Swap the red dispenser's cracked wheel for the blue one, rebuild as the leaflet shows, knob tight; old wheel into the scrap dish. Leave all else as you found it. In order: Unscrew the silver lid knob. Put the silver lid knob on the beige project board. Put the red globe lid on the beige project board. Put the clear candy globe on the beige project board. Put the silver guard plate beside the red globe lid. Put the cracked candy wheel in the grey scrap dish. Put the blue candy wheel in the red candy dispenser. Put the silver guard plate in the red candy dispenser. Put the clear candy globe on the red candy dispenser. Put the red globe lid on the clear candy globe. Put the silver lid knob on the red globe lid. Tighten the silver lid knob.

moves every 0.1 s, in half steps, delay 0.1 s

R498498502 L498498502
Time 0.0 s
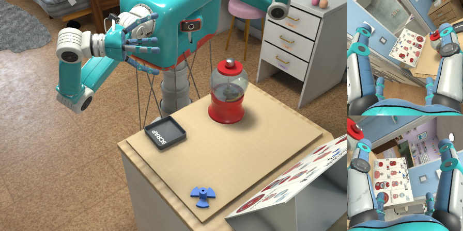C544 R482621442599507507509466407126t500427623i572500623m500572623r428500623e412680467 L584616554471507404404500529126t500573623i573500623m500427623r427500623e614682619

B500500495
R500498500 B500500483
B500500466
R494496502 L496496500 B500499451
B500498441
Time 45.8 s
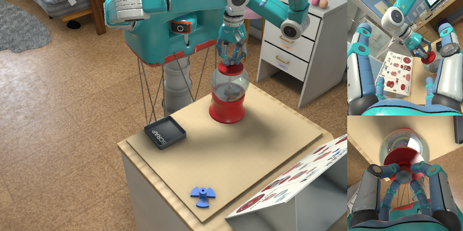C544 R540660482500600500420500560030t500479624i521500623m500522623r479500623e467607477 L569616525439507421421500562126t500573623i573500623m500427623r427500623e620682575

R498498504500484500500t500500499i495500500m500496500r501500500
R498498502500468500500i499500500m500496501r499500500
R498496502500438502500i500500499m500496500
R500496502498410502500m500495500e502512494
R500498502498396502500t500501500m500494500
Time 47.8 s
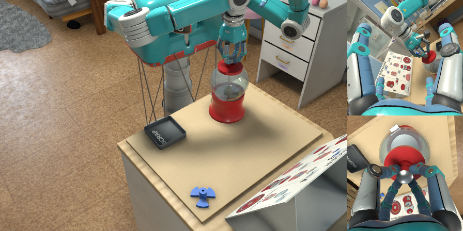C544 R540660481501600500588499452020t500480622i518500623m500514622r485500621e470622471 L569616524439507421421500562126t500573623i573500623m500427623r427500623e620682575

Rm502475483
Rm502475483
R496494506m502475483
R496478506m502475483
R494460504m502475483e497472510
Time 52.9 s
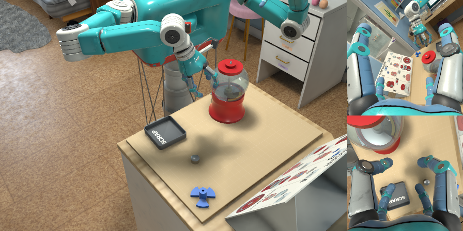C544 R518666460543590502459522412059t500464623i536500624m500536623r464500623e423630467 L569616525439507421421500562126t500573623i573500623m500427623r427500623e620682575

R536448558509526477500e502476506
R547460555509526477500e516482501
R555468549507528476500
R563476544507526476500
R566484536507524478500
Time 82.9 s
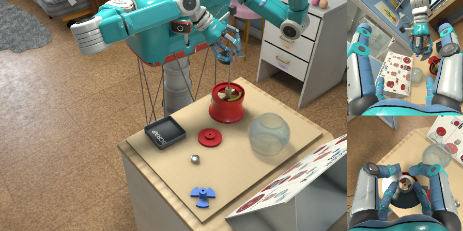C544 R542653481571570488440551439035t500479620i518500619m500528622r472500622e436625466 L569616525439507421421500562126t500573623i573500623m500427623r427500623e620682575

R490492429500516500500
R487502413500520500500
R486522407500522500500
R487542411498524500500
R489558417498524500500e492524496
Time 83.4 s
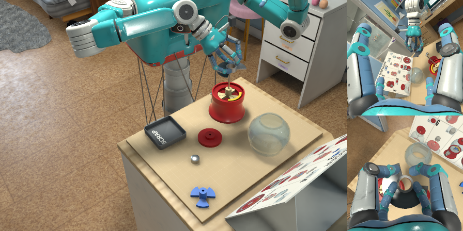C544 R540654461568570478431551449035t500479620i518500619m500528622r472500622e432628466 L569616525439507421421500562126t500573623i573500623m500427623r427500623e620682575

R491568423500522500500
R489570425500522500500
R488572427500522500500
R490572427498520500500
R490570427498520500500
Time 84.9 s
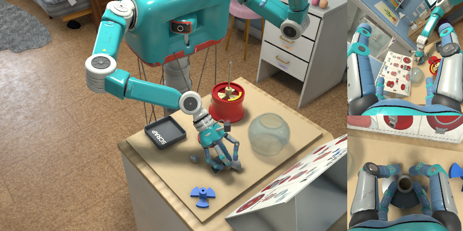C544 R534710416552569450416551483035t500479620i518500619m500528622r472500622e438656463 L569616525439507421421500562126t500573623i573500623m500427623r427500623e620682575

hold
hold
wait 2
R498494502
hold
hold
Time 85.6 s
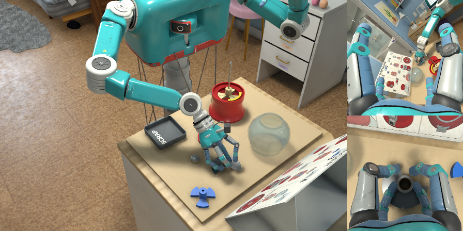C544 R534710416552570450416551483035t500479620i518500619m500528622r472500622e438657463 L569616525439507421421500562126t500573623i573500623m500427623r427500623e620682575

R500496500
hold
R500496502
hold
hold
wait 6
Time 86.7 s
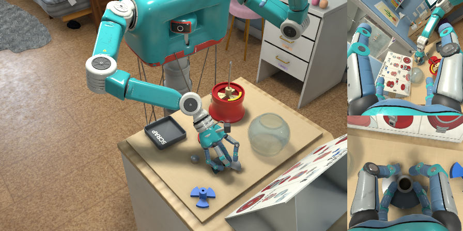C544 R534710415552569450416551483035t500479620i518500619m500528622r472500622e438656463 L569616525439507421421500562126t500573623i573500623m500427623r427500623e620682575

hold
hold
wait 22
R498496502500498500500
Rt500497501i503500501m500492498r507500498
R500494502t500491503i511500503m500501500r499500500
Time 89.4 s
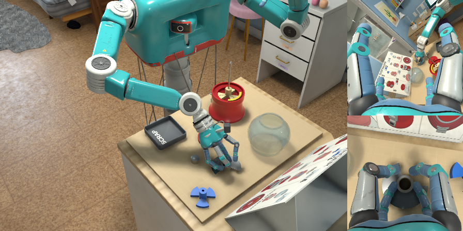C544 R534710416552570450416551483035t500479620i518500619m500528622r472500622e438656463 L569616525439507421421500562126t500573623i573500623m500427623r427500623e620682575

R500490502t500486503i517500504m500507501r493500501
R500490502i515500503m500508501r492500501
R498490500t500493501m500507501r493500501
R498492500m500503500r496500500
R498488502m500501500r499500500
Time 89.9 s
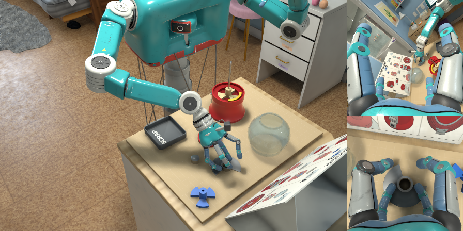C544 R534709415552570451416551483057t500465623i534500623m500536623r464500623e438656463 L569616525439507421421500562126t500573623i573500623m500427623r427500623e620682575

R498472504
R500452508500498500500
R497430524500488500500
R491416542500478500500e468448502
R488416557500470502500e460446506
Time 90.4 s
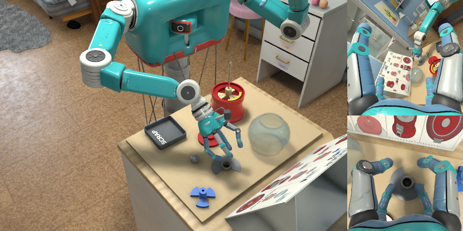C544 R533697419555570454417551478058t500465623i535500623m500536623r464500623e435650463 L569616525439507421421500562126t500573623i573500623m500427623r427500623e620682575

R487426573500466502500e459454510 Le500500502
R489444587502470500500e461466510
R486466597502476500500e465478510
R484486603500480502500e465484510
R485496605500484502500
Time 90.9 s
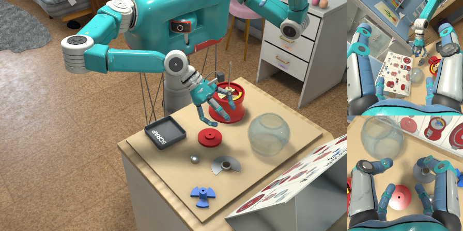C544 R530682442565570470425550456058t500465623i535500623m500536623r464500623e424639465 L569616525439507421421500562126t500573623i573500623m500427623r427500623e620682575

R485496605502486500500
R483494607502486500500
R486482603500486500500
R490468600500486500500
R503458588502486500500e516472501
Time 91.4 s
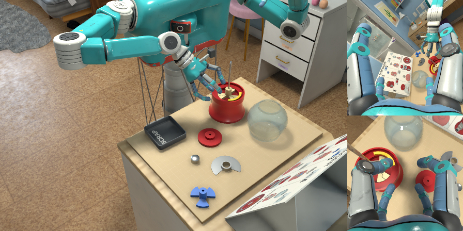C544 R526679470568570479432550447058t500465623i535500623m500536623r464500623e419637467 L569616525439507421421500562126t500573623i573500623m500427623r427500623e620682575

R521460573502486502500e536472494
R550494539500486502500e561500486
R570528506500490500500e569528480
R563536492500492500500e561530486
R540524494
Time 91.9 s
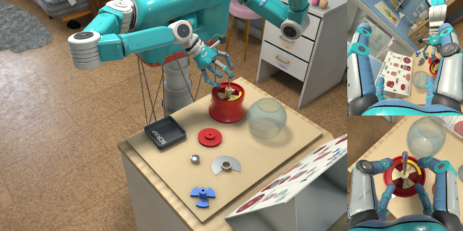C544 R538678482569571487438550440058t500465623i535500623m500536623r464500623e431636464 L569616524439507421421500561126t500573623i573500623m500427623r427500623e620682575

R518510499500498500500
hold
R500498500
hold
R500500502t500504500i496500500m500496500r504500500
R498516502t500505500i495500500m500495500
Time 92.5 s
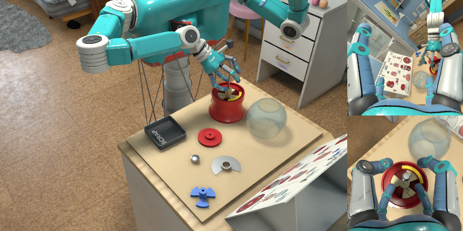C544 R542681482569571488439550438058t500465623i535500623m500536623r464500623e436638463 L569616525439507421421500562126t500573623i573500623m500427623r427500623e620682575

R498532502t500505500m500495500r504500500
R500536502t500503500i496500500m500496500r504500500
R500532502t500504499i495500499m500495499r505500499
R500518500t500501500i499500500m500498500r502500500
Rt500505499i494500499m500493499r506500499
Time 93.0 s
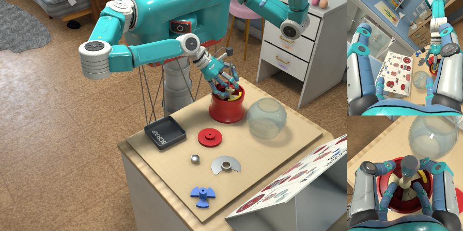C544 R542688482569571488439550439046t500471623i529500623m500530623r469500623e437644463 L569616525439507421421500562126t500573623i573500623m500427623r427500623e620682575

Rt500499501i501500501m500501501r500500501
hold
Rm500497501r503500501
Rt500499500m500497501
Ri501500500r503500501
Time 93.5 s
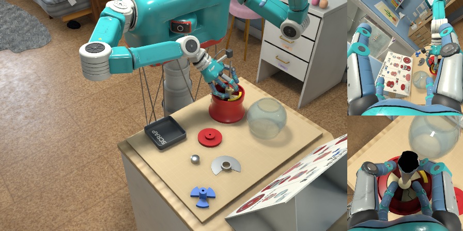C544 R542689481569571488439550439043t500471624i529500623m500527624r473500623e437644463 L569616525439507421421500562126t500573623i573500623m500427623r427500623e620682575

Rm500497501r503500501
Rm500496501r503500501
hold
Rm500496500r504500501
Rm500495500
Rm500494499
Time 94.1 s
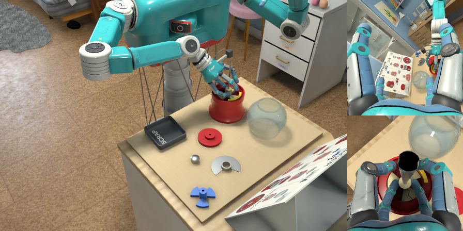C544 R542689481569571488439550439039t500471623i529500623m500523625r476500625e437644463 L569616525439507421421500562126t500573623i573500623m500427623r427500623e620682575

Rr505500500
Rr505500499
Rm500496499
hold
R500494502
R500482502
R500462502
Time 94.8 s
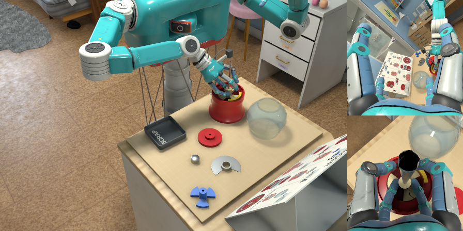C544 R542689482569571488439550439037t500471623i529500623m500521626r477500626e437644463 L569616525439507421421500562126t500573623i573500623m500427623r427500623e620682575

R500438502
R500418502e494446506
R500406502e495438510
R498400502
R498402504
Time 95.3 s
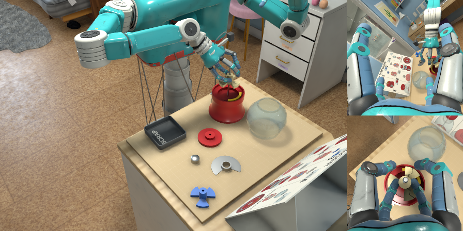C544 R542672481570571488439550438037t500471623i529500623m500521626r477500626e436633464 L569616525439507421421500562126t500573623i573500623m500427623r427500623e620682575

R500406504500500498500
R500426502
R498448502
R498472502
hold
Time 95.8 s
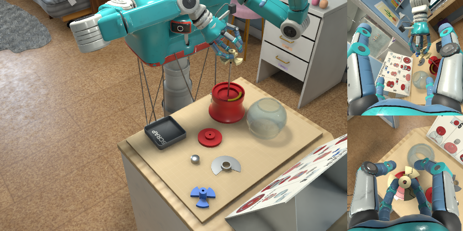C544 R542651482570571488439550438037t500471623i529500623m500521626r477500626e436623467 L569616525439507421421500562126t500573623i573500623m500427623r427500623e620682575

hold
R500498502
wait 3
R500500502
hold
hold
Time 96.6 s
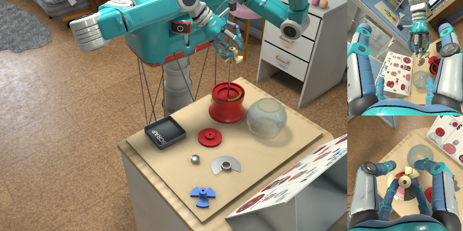C544 R542650482570571488439550438037t500471623i529500623m500521626r477500626e436623467 L569616525439507421421500562126t500573623i573500623m500427623r427500623e620682575

hold
R478492493500504500500
R455486481500508500500
R432492470500512500500
R416504463500514500500e411500521
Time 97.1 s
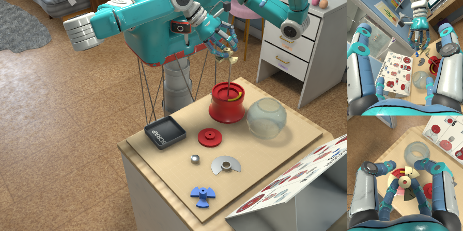C544 R536649478569571485437550441037t500471623i529500623m500521626r477500626e431622468 L569616525439507421421500562126t500573623i573500623m500427623r427500623e620682575

R412524461500516500500
R416546461500518500500
R424562465500518500500
R428572465500516500500
R428574467500516502500
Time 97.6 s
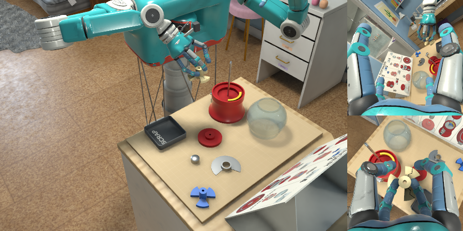C544 R513661468566570475428550452037t500471623i529500623m500521626r477500626e407626474 L569616525439507421421500562126t500573623i573500623m500427623r427500623e620682575

R430574468500516502500
R432572468500516500500
R430572468500516500500
R432570470500516500500
R438566472500514500500
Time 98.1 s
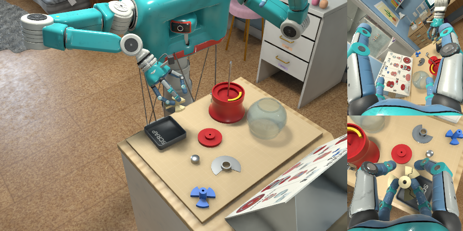C544 R494681458561571465421550463037t500471623i529500623m500521626r477500626e391630485 L569616525439507421421500562126t500573623i573500623m500427623r427500623e620682575

R451550479500510500500
R467532484500508500500
R482514493
R494504500
hold
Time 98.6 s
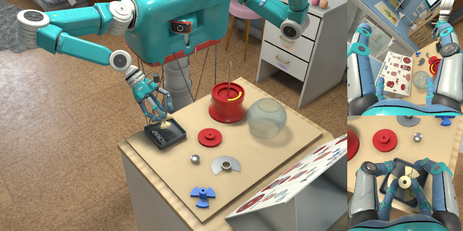C544 R484692454559571460419550470037t500471623i529500623m500521626r477500626e385631490 L569616525439507421421500562126t500573623i573500623m500427623r427500623e620682575

hold
R504516496
R508536495
R508552495
R504556496e513528479
R502544500e509520485
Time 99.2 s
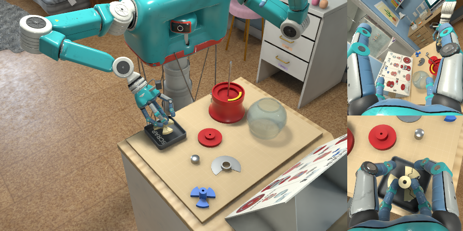C544 R486699453559571460419550470037t500471623i529500623m500521626r477500626e387635487 L569616525439507421421500562126t500573623i573500623m500427623r427500623e620682575

R500528500
hold
hold
R500500502
hold
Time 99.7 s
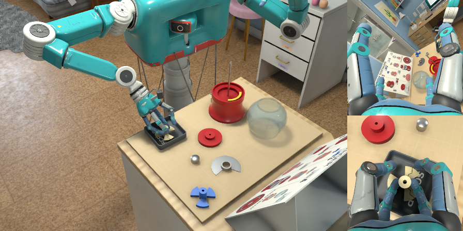C544 R486707453559570460419550470036t500471623i529500623m500521626r478500626e389638484 L569616525439507421421500562126t500573623i573500623m500427623r427500623e620682575

hold
R498498500m500497499r503500499
R498496500500498500500m500499500r501500500
Rt500499500i501500500m500501500r499500500
R500494500500500500500t500497500i503500500m500502500r498500500
R500492500t500496500i504500500m500504500r497500500
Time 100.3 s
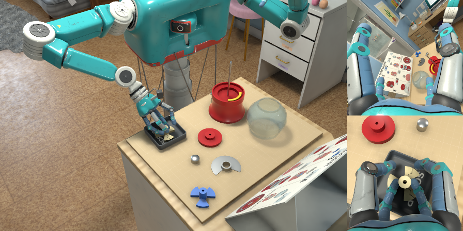C544 R486706453559570461419550469038t500471623i530500623m500522626r477500626e389638485 L569616525439507421421500562126t500573623i573500623m500427623r427500623e620682575

R500488502t500495500i505500500m500505499r496500499
R500470502t500498500i502500500m500510498r490500498
R500450500500502500500t500501500i499500500r492500498
R507438484500504500500t500503500i497500500m500505498r495500498
R514438463500504500500r499500499
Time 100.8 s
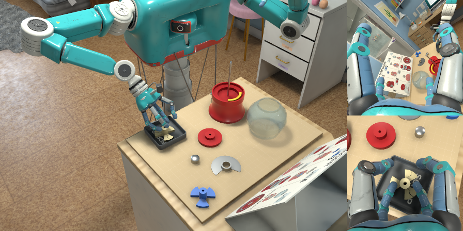C544 R486699452558571460419550470050t500467623i533500624m500531624r469500624e388635486 L569616525439507421421500562126t500573623i573500623m500427623r427500623e620682575

R528462434500504500500
R538490412500506500500
R542504400500506500500r501500500e555524451
R542506400498506500500e559524454
R542502400498508500500e565522456
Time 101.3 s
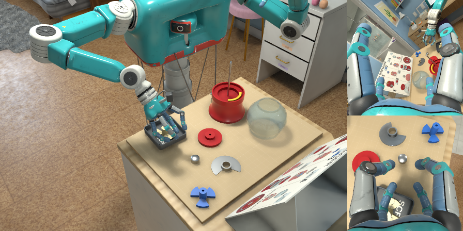C544 R495694430556571458417550474049t500469623i531500623m500531623r469500624e397637478 L569616525439507421421500561126t500573623i573500623m500427623r427500623e620682575

R540504400500508500500
R540504400500506500500m500499500
R540504400498506500500
R540502404498508500500
R538502410
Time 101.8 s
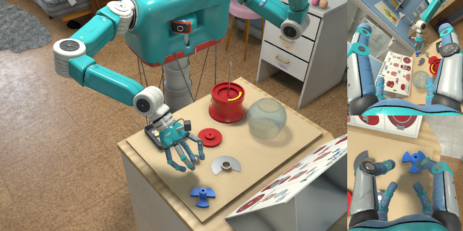C544 R507696402553571454416550479048t500469623i531500623m500531623r469500624e416644467 L569616525439507421421500561126t500573623i573500623m500427623r427500623e620682575

R528502430498504500500
R517500453498504500500
R507496478
hold
R498498500
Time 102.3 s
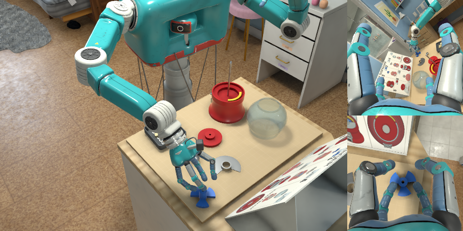C544 R513697389552571453415550481048t500469623i531500623m500530623r469500624e432649463 L569616525439507421421500561126t500573623i573500623m500427623r427500623e620682575

hold
hold
R502508502t500501500i498500500m500499500r502500500
R506520504t500505499i492500498m500493499r508500498
R506530504t500501500i498500500m500499500r502500500
